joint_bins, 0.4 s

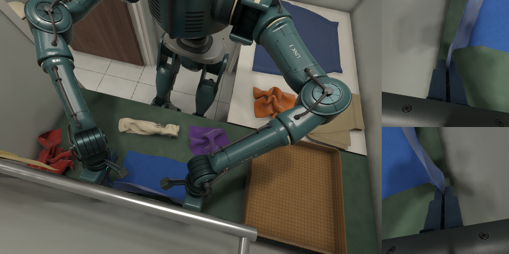R joints 96 1 -121 55 94 -50 -42, 649 -5 918, 41 7 -91, 89 16 42, 2. L joints 97 43 -116 87 74 -57 -28, 595 272 914, 40 8 -91, -90 -15 -40, 2. Torso joints 413. Base. Camera 577 235 1530, -34 -11 -93, -41 91 5

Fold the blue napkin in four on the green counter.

129 130 127 133 126 129 131 0 128 130 128 132 126 127 131 0 128 128 128 128
